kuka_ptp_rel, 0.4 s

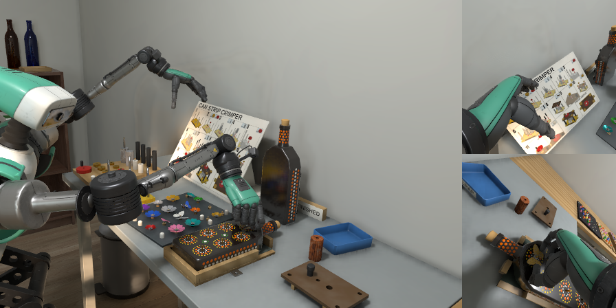R joints 122 30 -91 66 60 -106 100, 708 -259 58, 0 1 -100, 34 -94 -1, 19, tips 16 22 106, 17 69 107, 6 43 71, -10 41 63, -21 39 57. L joints 140 55 -80 80 91 -75 35, 666 265 296, 20 -31 -93, -98 -4 -19, 96, tips 15 12 123, 21 -106 124, 4 -106 125, -13 -107 122, -28 -104 102. Torso joints 76. Base. Camera 354 -1146 555, 31 90 -30, 95 -31 4

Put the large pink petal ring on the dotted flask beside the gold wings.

R: PTP_REL {A1 -0.04, A2 -0.01, A3 0.01, A4 0.04, A5 0.00, A6 -0.01, A7 0.06}
R: GRIP(26.1)
R: SET_thumb({thumb_x -0.6, thumb_y -3.8, thumb_z 0.7})
R: SET_index({index_x -1.0, index_y 5.9, index_z 0.1})
R: SET_middle({middle_x 0.0, middle_y 0.0, middle_z 1.6})
R: SET_ring({ring_x 0.1, ring_y 0.3, ring_z 1.1})
R: SET_little({little_x 0.1, little_y 0.1, little_z 1.1})
